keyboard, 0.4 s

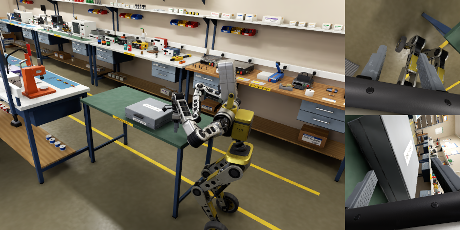R 60 873 1773, -78 20 59, -12 -98 18, 89. L 65 768 1370, 0 100 0, 17 0 98, 51. Base. Camera 1019, 2 44 90, 100 -5 0

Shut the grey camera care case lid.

esc
